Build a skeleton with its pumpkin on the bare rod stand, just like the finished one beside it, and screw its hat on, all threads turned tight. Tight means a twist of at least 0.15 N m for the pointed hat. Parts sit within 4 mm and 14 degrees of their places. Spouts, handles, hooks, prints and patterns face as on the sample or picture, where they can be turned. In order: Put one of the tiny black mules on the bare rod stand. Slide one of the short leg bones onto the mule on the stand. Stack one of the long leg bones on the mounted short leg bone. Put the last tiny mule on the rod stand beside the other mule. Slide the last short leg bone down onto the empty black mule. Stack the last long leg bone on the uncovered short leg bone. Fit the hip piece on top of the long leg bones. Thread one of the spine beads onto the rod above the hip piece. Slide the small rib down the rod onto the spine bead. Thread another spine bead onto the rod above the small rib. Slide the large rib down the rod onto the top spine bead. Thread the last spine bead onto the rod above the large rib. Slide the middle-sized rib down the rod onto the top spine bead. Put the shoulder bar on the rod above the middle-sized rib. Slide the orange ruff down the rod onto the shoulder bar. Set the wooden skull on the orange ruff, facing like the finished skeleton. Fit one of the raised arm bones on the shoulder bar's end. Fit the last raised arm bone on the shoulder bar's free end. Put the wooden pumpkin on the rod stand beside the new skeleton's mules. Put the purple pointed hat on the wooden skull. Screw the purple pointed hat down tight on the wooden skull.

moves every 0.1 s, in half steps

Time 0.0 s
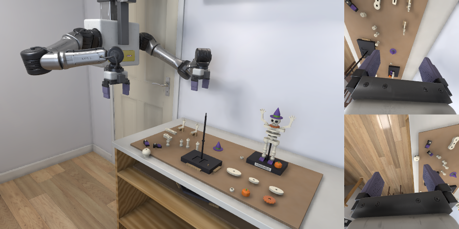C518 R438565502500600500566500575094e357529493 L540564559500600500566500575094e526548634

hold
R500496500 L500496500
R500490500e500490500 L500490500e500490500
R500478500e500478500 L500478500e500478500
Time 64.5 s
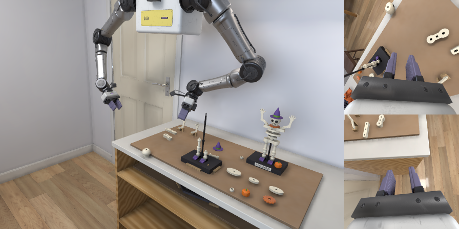C518 R422607581560565453441496420034e384504641 L515600534465585460510545589025e591527507

R541566542501520488500 L466486540518500468500
R532550531501514492500 L462486541521502469500
R518532520500508496500 L458486541523504473500e458530521
R507516509 L456484541525506475500e444536500
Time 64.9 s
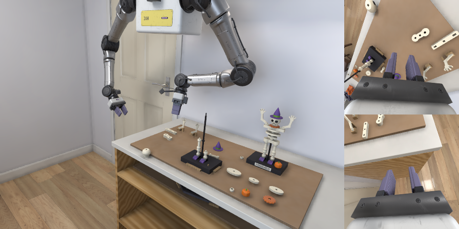C518 R428617588559561447433500425034e396513644 L507597544485596476520527594025e583532513

L454484541528508477500e432542486
R498500498 L450482542528508481500e423542479
L452482540526506483500e421538477
L461486531519506488500e433528477
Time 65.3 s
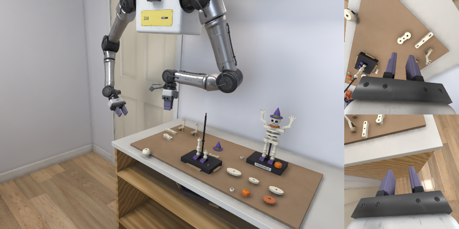C518 R428617588559562447433499425034e397513644 L498593551496600494527507596025e567541509

L472490519513504492500e450520482
L487496510e475510489
Le491502495
hold
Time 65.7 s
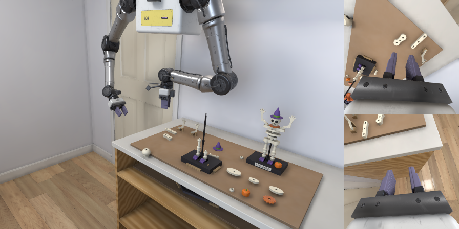C518 R428617587559562447433499425034e397513644 L494592554500600500528500596025e561544507

L500500500
B500501500
B500506497
B500516492
B500528487
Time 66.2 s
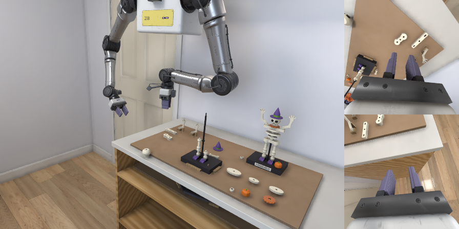C518 R430617587558562447433499426034e400513643 L496592553500600500529500596025e562544504

B500539483
B500547479
B499554475
B497560473
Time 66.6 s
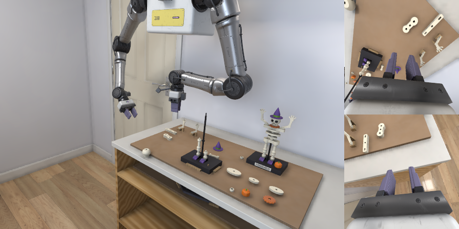C518 R447617577555562443428499430034e420513636 L510592539500600500535500594025e574544487

B495564471
B494566470
B493566470
B492563471
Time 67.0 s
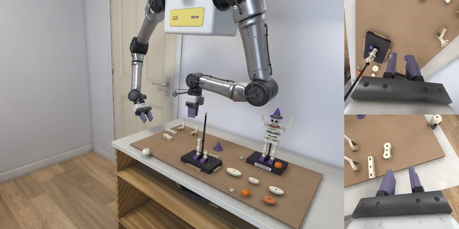C518 R472617564549562439422499437034e451513625 L532592520500600500543500590025e590544463

B491559473
B490553475
B491545479
B492536483
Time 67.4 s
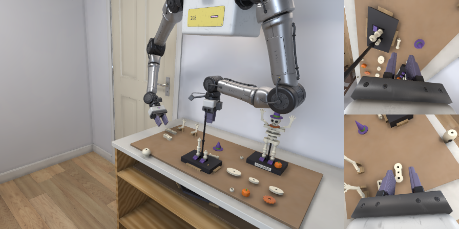C518 R492617553545562435418499443034e477513615 L549592506500600500550500587025e604544442

B493527487
B496516492
hold
hold
